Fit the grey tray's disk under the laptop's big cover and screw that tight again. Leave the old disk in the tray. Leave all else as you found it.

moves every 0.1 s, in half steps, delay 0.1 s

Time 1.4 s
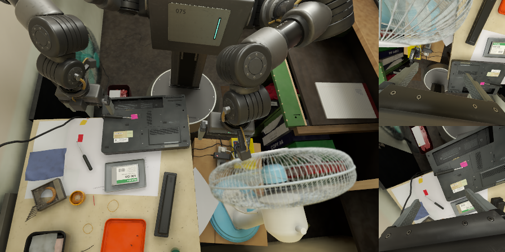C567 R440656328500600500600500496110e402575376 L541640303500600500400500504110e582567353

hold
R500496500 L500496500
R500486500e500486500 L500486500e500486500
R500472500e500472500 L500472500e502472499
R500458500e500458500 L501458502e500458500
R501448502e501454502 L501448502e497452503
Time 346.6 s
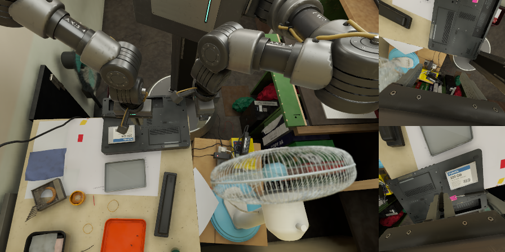C567 R475668325500600499401500517010e425568345 L526651329499600500488500599092e576557304

R497508499500616500500
R497508499500616500500e492522497
R497508499500610500500e495518498
R497508499500572500500
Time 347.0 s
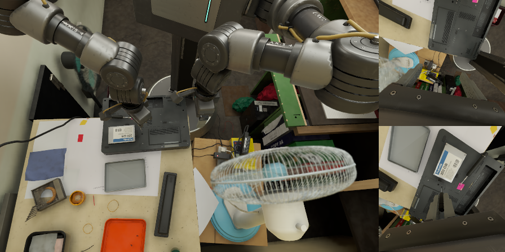C567 R475668325500600500443500582010e423572344 L526651329499600500488500599092e576557304

R497508499500530500500
hold
hold
R497512499
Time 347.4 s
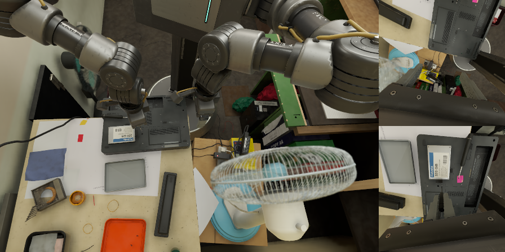C567 R475668325501600500462500593010e423572344 L526651329499600500488500599092e576557304

R497514499
R497516499
R497516499499502503500
R497516499501510502500
R497516499500516500500
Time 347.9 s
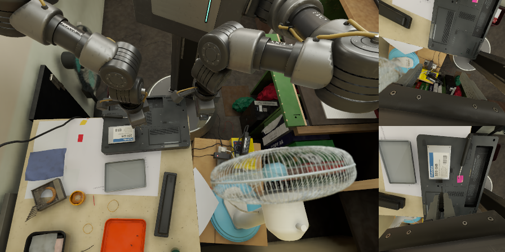C567 R475668325500600499463501593010e423573344 L526651330499600500488500599092e576557304

R497516499500522500500
R497516499500522500500
R497516499500524500500
R497516499500524500500
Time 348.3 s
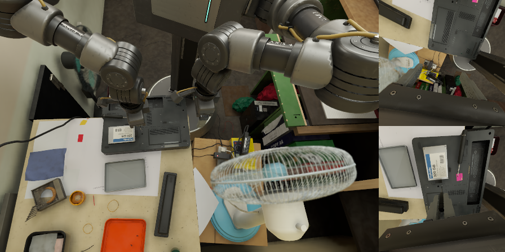C567 R475668325500600499476501597010e422573344 L526651330499600500488500599092e576557304

R497516499500524500500
R497516499500522500500
R497516499500522500500
R497516499501524502500
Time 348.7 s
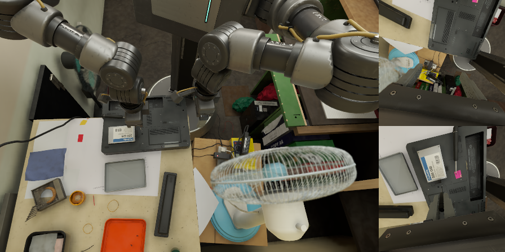C567 R475668325500600499491501600010e422574344 L526651330499600500488500599092e576557304

R497516499501524502500
R497516499500524500500
R497516499500522500500
R497516499500522500500
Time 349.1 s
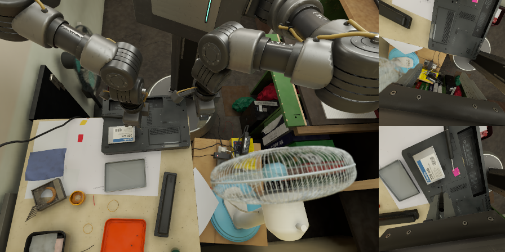C567 R475668325500600499508501600010e422575344 L526651329499600500488500599092e576557304

R497516499500522500500
R497516499500524500500
R497516499501524502500
R497516499501522502500
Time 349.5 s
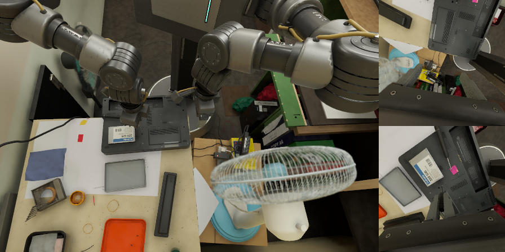C567 R475668325500600499522500597010e421576344 L526651329499600500488500599092e576557304

R497516499500522500500e504504498
R497516499500524500500e508494499
R497516499500524500500e513488499
R497516499498522501500
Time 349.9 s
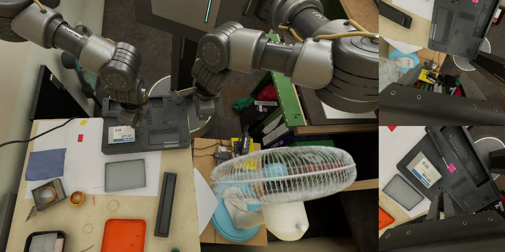C567 R475668325500600500537500593010e422574344 L526651330499600500488500599092e576557304

R497516499498522501500
R497516499500522500500
R497516499500518500500
R497516499500514500500
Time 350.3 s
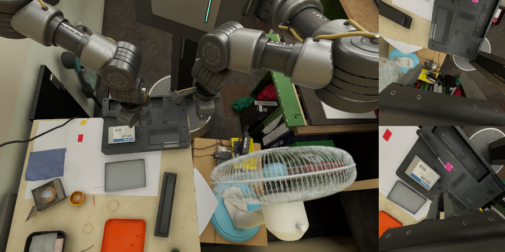C567 R475668325500600499548501588010e422574344 L526651330499600500488500599092e576557304

R497516499501510502500
R497516499501510502500
R497516499500508500500
R497516499500508500500
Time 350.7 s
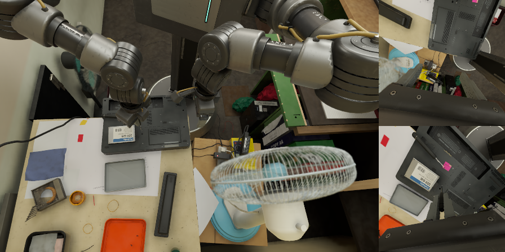C567 R475668325500600499554501584010e422574344 L526651329499600500488500599092e576557304

R497516499500510500500
R497516499500510500500
R497516499500510500500
R499502498500498500500
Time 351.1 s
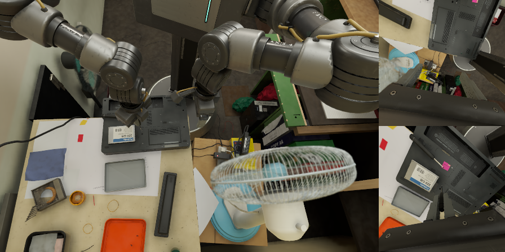C567 R475668325500600499559500581010e422575344 L526651329499600500488500599092e576557304

R499502498500496500500
hold
hold
hold
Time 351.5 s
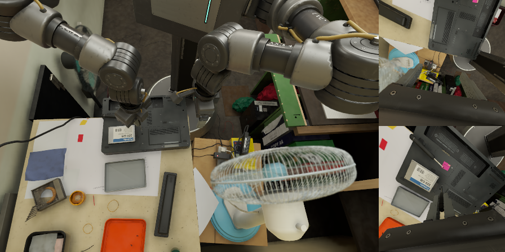C567 R475668325501600500558500581010e422574344 L526651329499600500488500599092e576557304

R501472497497494499500 L480494489503508512490
R502444495496484495500 L458488480507514525479
R505438491491468489500 L449482475509518533500
R505456491489454485500 L450480477509518533484
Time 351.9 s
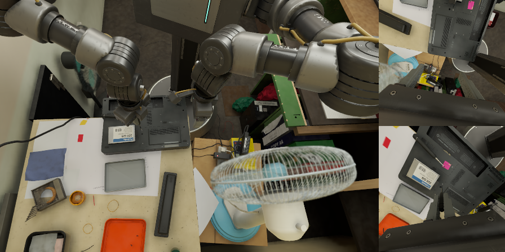C567 R475661325503600498552501585010e419569347 L520649327489599504495496600072e583560303

R504470489485444482500 L447480476506518532500
R505476487484440479500e446496527 L446482474506518532489
R506478489483438477500e445500529 L446480474505516535500
R507478490481436478500 L449478475505516535490
